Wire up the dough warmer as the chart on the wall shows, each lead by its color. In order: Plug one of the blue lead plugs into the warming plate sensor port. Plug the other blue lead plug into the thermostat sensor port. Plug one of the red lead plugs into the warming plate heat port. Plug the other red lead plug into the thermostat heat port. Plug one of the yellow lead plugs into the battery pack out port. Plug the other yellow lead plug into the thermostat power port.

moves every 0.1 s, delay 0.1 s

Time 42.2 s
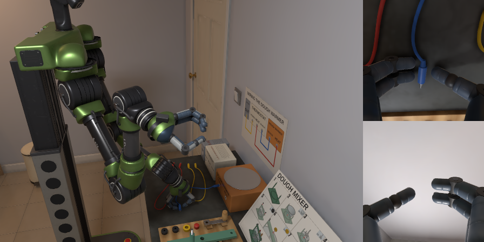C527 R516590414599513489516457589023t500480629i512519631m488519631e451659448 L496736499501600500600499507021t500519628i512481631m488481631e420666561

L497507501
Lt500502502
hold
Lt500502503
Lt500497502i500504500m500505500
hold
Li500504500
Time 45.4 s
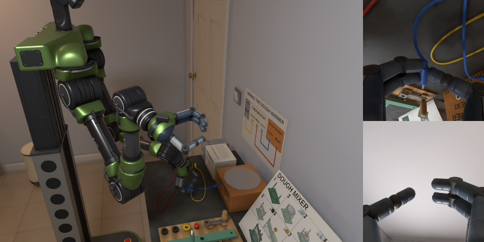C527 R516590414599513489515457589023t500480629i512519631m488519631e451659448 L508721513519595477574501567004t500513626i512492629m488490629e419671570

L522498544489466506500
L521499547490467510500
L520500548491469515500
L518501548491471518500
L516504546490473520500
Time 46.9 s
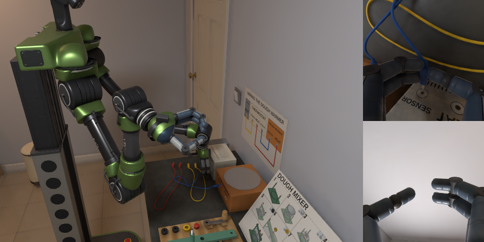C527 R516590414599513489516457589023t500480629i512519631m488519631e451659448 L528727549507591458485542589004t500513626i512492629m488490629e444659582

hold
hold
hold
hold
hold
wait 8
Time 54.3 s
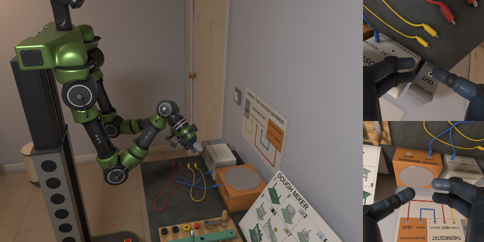C527 R517667510543589518454504589023t500480629i512519631m488519631e427680497 L507710588549585482459541582023t500520629i512480631m488480630e405680596

R479541557494483508500 L477491537498492497500
R478541557494482508500 L476491537498492497500
R477541556495482508500 L476491537497493498500
R476541556495482508500 L475491537497494498500
R475541555494481508500 L475491536497494498500
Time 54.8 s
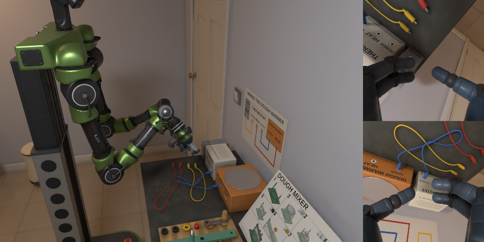C527 R510683532529594518435505576023t500480629i512519631m488519631e421680499 L499707602554583485453545576023t500520629i512480631m488480630e394681599

R475542554494481508500 L475490536497494497500
R474543553494480507500 L475490535497494497500
R474544553494480507500 L475491533497494497500
R473545552494480506500 L476491531497494498500
R474545550493480506500 L478492528497494498500
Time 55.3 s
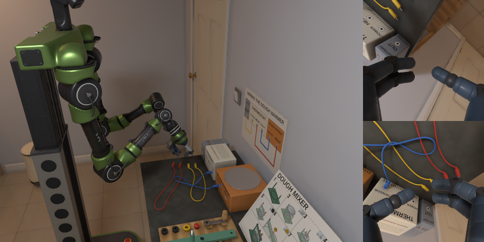C527 R499702557512598514415503553023t500480629i512519631m488519631e419680502 L488703619559580485448551569023t500520629i512480631m488480630e386682600

R475546546493480505500 L481492526498495497500
R478544540493481505500 L483494522499496497500
R481541533493482504500 L484494519499496498500
R485535525494485503500 L487495516499496498500
R488530518495488501500 L489495513
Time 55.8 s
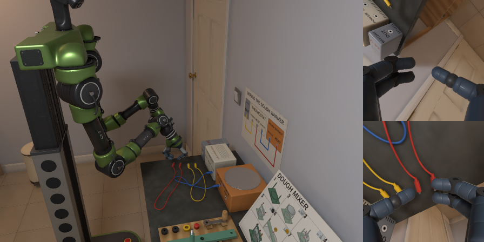C527 R490719574502600506405500530023t500480629i512519631m488519631e421679508 L481700628562577486446555564023t500520629i512480631m488480630e381682598

R493520510497492500500 L492497508
hold
hold
hold
R499500499500500500500
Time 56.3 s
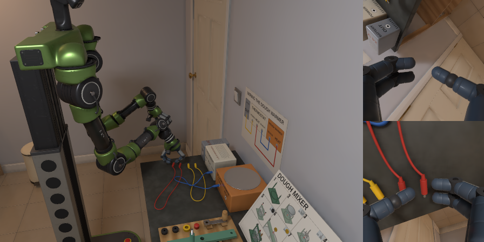C527 R486729580500600500401500517023t500480629i512519631m488519631e421679511 L478699633563576487445556562023t500520629i512480631m488480630e380681597

R499499499
hold
hold
L500499498
hold
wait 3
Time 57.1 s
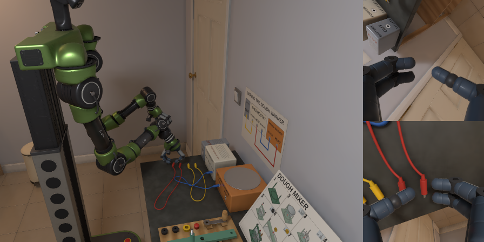C527 R486729580500600500401500517023t500480629i512519631m488519631e421679511 L478699633563576488445556562023t500520629i512480631m488480630e380681597

R499506500500501500500
R499513500500502500500
R499517500
R499517499
R499516499
R499514499
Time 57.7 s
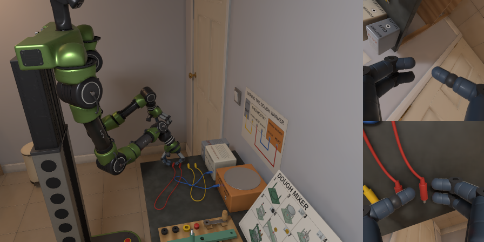C527 R486733580500600500402500518023t500480629i512519631m488519631e421679511 L478699633563576488445556562023t500520629i512480631m488480630e380681597

R499510499
R498507499500500501500
hold
Rt500499502
Rt500499503
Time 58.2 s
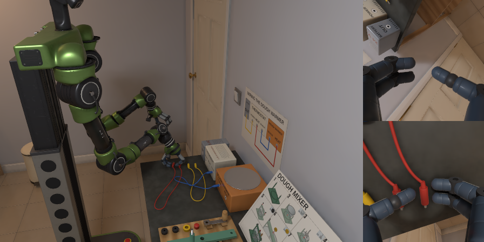C527 R487736580501600500402501519022t500480628i512519630m488519630e421678511 L478699633563576488445556562023t500520629i512480631m488480630e380681597

Rt500498503
Rt500503502i500495500m500495500
hold
hold
Rt500503501i500496500m500496500
Rt500503502i500496501m500496501
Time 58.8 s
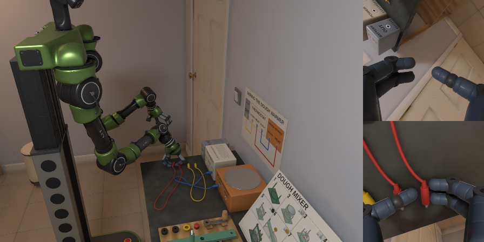C527 R487736580501600500402501519015t500483628i512515630m488515630e421679512 L478699633563576488445556562023t500520629i512480631m488480630e380681597

Ri500496501m500496501
Rt500502502i500496501m500496501
Rt500498501i500495500m500495500
Rt500498501i500495500m500501500
Rt500501500i500499499m500499499
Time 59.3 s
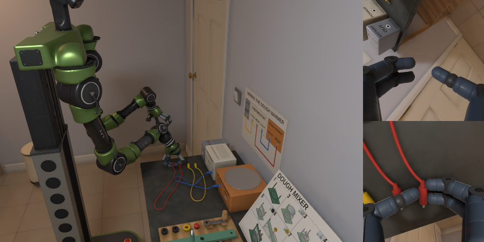C527 R487736580501600500402500519008t500486628i512511631m488511631e421678512 L478699633563576488445556562023t500520629i512480631m488480630e380681597

Rt500507498i500497498m500496498
Rt500511494i500494496m500492496
R498502498t500511494i500493496
R498495498i500492496m500492496
R500486496501502500500
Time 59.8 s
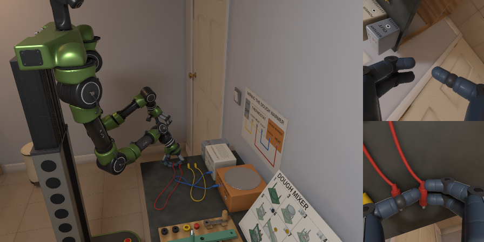C527 R486736580500600500402500519005t500488626i512509629m488510629e421679512 L478699633563576488445556562023t500520629i512480631m488480630e380682597

R503476494503505499500m500492496
R509470486507510497500
R519469475510517495500
R528472463512523493500
R535477454513526492500
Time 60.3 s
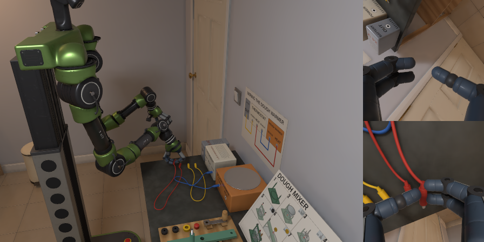C527 R489728577503600506404501528005t500488626i512509629m488510629e420679508 L478699633563576487445556562023t500520629i512480631m488480630e380681597

R539482449513527491500
R540487445512526492500
R539490444510525493500
R538493442508524496500
R537496441506523499500
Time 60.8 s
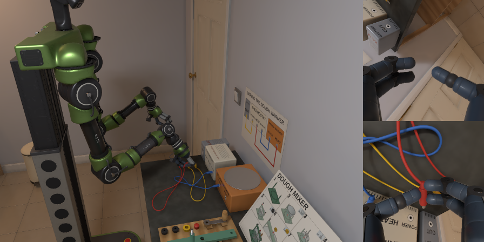C527 R505720557518596520421502561005t500488626i512509629m488510629e417681500 L478699633563576488445556562023t500520629i512480631m488480630e380681597

R536497440505522502500
R535498439505521506500
R533499438504519510500
R532500437505518515500
R531502437506517518500
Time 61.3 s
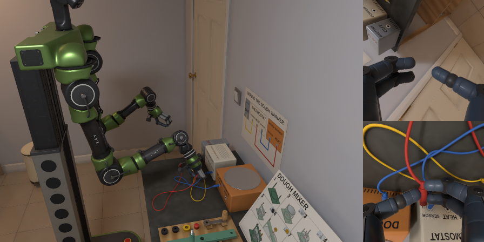C527 R520719533520595522443493582005t500488626i512509629m488510629e422680498 L478699633563576488445556562023t500520629i512480631m488480630e380681597

R530506438508515520500
R529510441510514522500
R527513449511512521500
R524514461513511518500
R520513475511508513500
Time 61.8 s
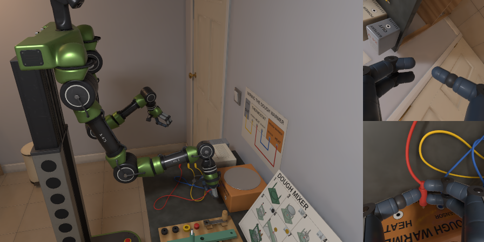C527 R531722510501595530465472589005t500488626i512509629m488510629e442675496 L478699633563576488445556562023t500520629i512480631m488480630e380681597

R517511488
R513507497503502503500
R508504500
hold
hold
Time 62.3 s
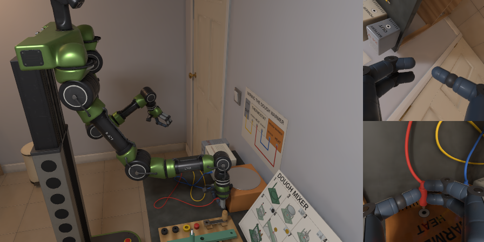C527 R539727503490590542478457588005t500488626i512509629m488510629e454670492 L478699632563576488445556562023t500520629i512480631m488480630e380681597

hold
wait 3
R500499501
hold
hold
hold
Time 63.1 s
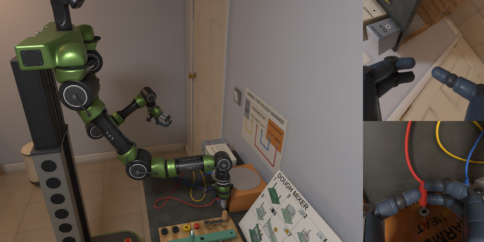C527 R540727503490590541478457588005t500488626i512509629m488510629e455669493 L478699633563576488445556562023t500520629i512480631m488480630e380681597

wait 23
R500499500500498500500
R502499500500497500500
R503499500
R504499501
R504499501
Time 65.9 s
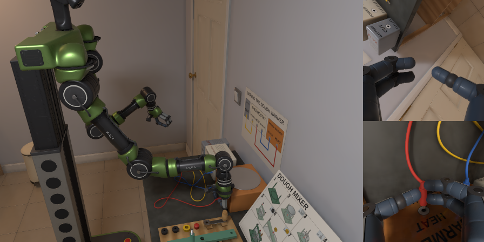C527 R541727503489590541476457587005t500488626i512509629m488510629e456669493 L478699633563576488445556562023t500520629i512480631m488480630e380681597

R504499501
R504499501500500499500
R506498501
R508498502
R509498502
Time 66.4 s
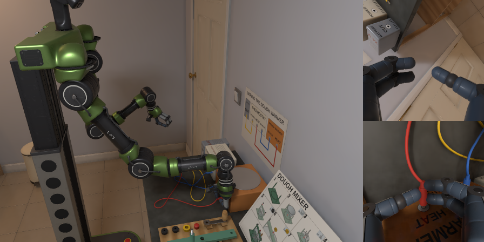C527 R542727503489590541475457587005t500488626i512509629m488510629e457668493 L478699632563576488445556562023t500520629i512480631m488480630e380681597

R511497502
R512496502
R513497503
hold
R505498501
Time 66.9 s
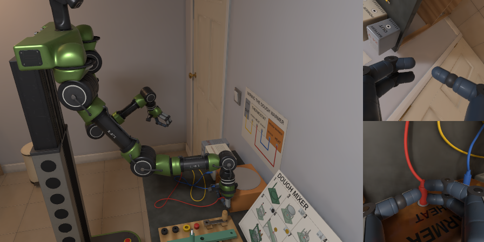C527 R544727504489590541475457587004t500489626i512510630m488510630e460666493 L478699632563576488445556562023t500520629i512480631m488480630e380681597

R501499500
R498500500
R496500499
R495500500
R496500500
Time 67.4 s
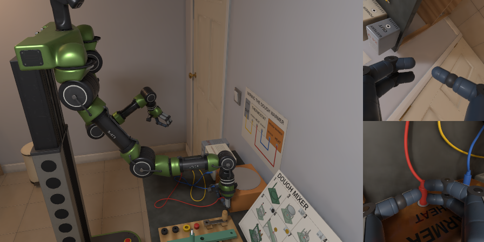C527 R544727504490591541475458587004t500489626i512509630m488510630e459667493 L478699633563576488445556562023t500520629i512480631m488480630e380681597

hold
hold
Rt500507497i500493496m500493497
Rt500501500i500500498m500499499
Rt500494503i500507501m500507501
Rt500491503i500510501m500509501
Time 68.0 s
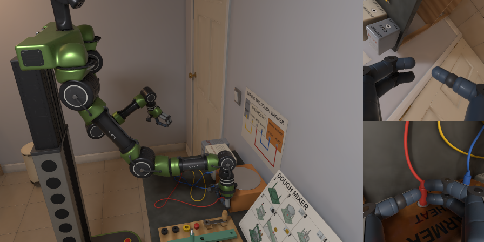C527 R544727504490591541475458587005t500488627i512510630m488511630e458667493 L478699633563576488445556562023t500520629i512480631m488480630e380681597

Rt500491503i500510501m500509501
Ri500506501
Rt500498501i500502500m500502500
hold
R498495497
R497487493
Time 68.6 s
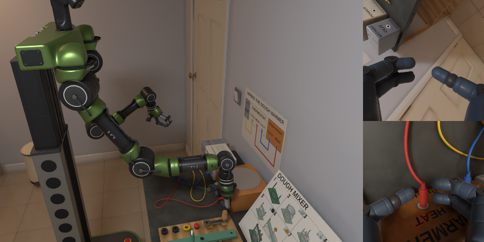C527 R543727504489591541475457587024t500479630i512520631m488520631e458667493 L478699633563576488445556562023t500520629i512480631m488480630e380681597

R492479492497500498500
R486472494492499494500
R477471507486497489500
R469473524483494482500
R465479542484491478500
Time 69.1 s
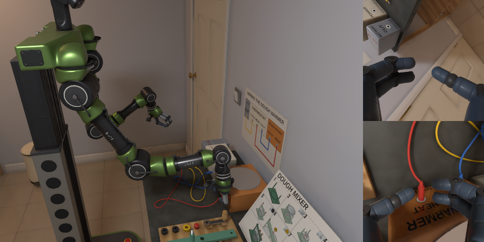C527 R540720501494594534472465590023t500479630i512520631m488520631e452671494 L478699632563576488445556562023t500520629i512480631m488480630e380681597

R465487555487488477500
R468495562491485478500
R470501565493483481500
R470504565495482485500
R469506564496481489500
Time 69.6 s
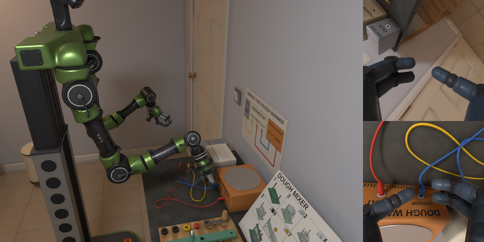C527 R528715522519597518451494587023t500479630i512520631m488520631e429679499 L478699633563576488445556562023t500520629i512480631m488480630e380681597

R468507563496479493500
R467508562496478497500
R466509561495477501500
R465510560493476505500
R464512559492475508500
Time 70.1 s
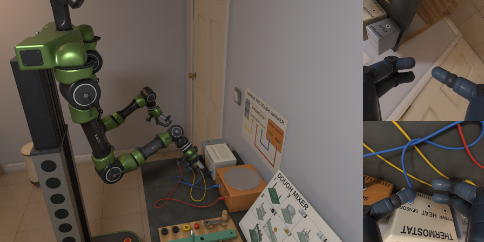C527 R515718548523596517428505569023t500479630i512520631m488520631e421680501 L478699633563576488445556562023t500520629i512480631m488480630e380681597

R464514557490475509500
R466516553490475510500
R469518546489476509500
R474518536490479508500
R481516525491482506500
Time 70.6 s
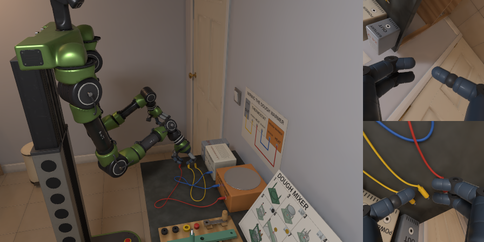C527 R501724571507599509408503540023t500479630i512520631m488520631e424679509 L478699633563576488445556562023t500520629i512480631m488480630e380681597

R488512515493487504500
R494507507
hold
hold
hold
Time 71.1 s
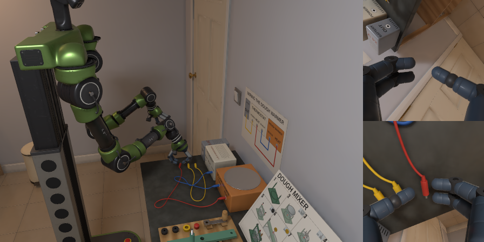C527 R496729578500600500403500523023t500479630i512520631m488520631e426677514 L478699633563576488445556562023t500520629i512480631m488480630e380681597

hold
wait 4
R499506500500497500500
R499512501501495500500
R498517501
R499517500
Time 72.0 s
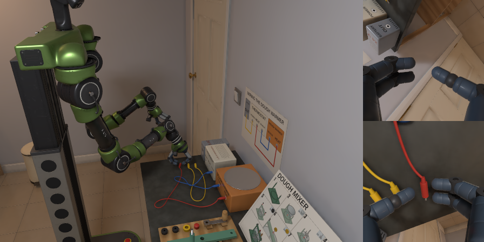C527 R496731578500600500402500520023t500479630i512520631m488520631e426677514 L478699633563576488445556562023t500520629i512480631m488480630e380681597

R499516500500499500500
R499513499
R499509499
hold
hold
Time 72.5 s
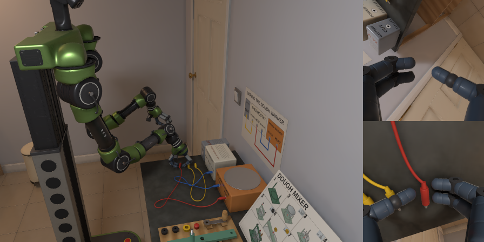C527 R496736579501600500402501519022t500481628i512519630m488519631e425677514 L478699633563576488445556562023t500520629i512480631m488480630e380681597

hold
Rt500502502i500496500m500496500
Rt500503501i500495500m500495500
hold
Rt500503501i500496500m500495500
Rt500503502i500496501m500496501
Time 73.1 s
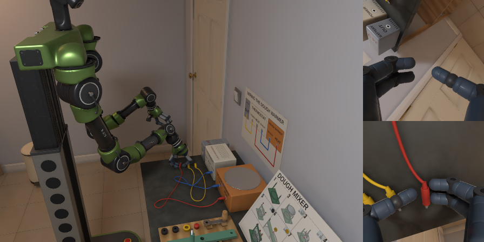C527 R497736579501600500402501519017t500482628i512516630m488516630e426677514 L478699633563576488445556562023t500520629i512480631m488480630e380681597

Ri500496501m500496501
Rt500502502i500496501m500496501
Rt500503502i500495501m500495501
Rt500498501i500495500m500500501
Rt500498501i500499500m500499500
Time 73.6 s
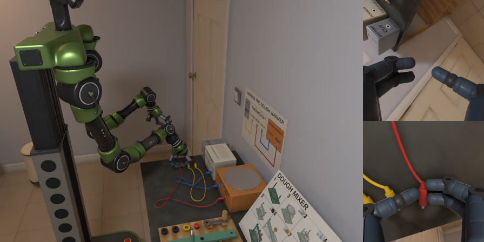C527 R496736579501600500402501518008t500486628i512510630m488511631e426677514 L478699633563576488445556562023t500520629i512480631m488480630e380681597

Rt500504499i500496498m500496498
Rt500509496i500494496m500493496
R498505498t500512494i500491495m500490495
R498499498
R498491498m500491496
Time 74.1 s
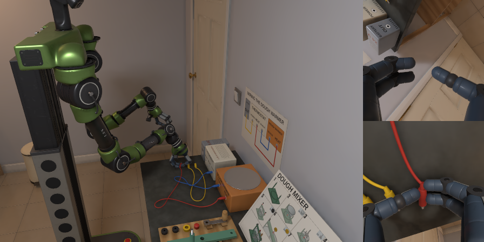C527 R496736579500600500402500518005t500487627i512508629m488509629e426677514 L478699633563576488445556562023t500520629i512480631m488480630e380681597

R499482498501503499500
R502473499504507498500
R507470498507514495500
R512470496511521493500
R518474495513525491500
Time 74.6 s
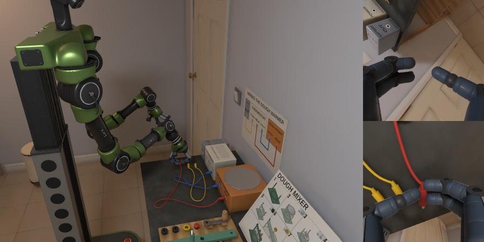C527 R497729579502600504403501525004t500488627i512508630m488509630e425678513 L478699633563576488445556562023t500520629i512480631m488480630e380682597

R522478493515528490500
R525485492515530490500
R528489489514531491500
R529494486509532495500
R530497484505533500500
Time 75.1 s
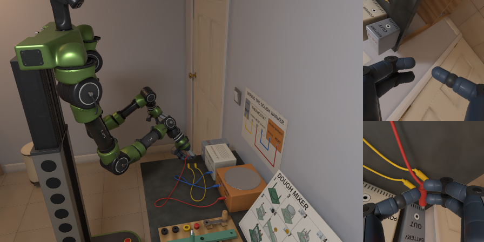C527 R506721576520596519421504561004t500488627i512508630m488509630e425678511 L478699633563576488445556562023t500520629i512480631m488480630e380681597

R528500481499532507500
R525501480495530513500
R522504480492527517500
R519506480491524519500
R518511483492521518500
